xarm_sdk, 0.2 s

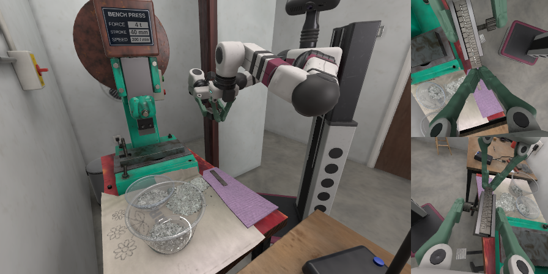R 413 221 200, -49 70 -52, 82 57 -1, 60. L 377 299 197, 16 -26 -95, -83 -56 1, 0. Camera 291 914 393, 20 -89 -40, -98 -21 -4
right.set_servo_cartesian([412.5, 220.8, 200.5, -179.0, -58.7, 123.6])
right.set_gripper_position(510)
left.set_servo_cartesian([376.7, 298.5, 196.8, 179.3, -18.0, -56.0])
left.set_gripper_position(0)

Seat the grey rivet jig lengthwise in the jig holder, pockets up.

right.set_servo_cartesian([412.2, 220.2, 201.9, -179.3, -58.9, 123.9])
right.set_gripper_position(398)
left.set_servo_cartesian([380.0, 292.7, 196.9, 179.4, -18.0, -56.1])
left.set_gripper_position(3)
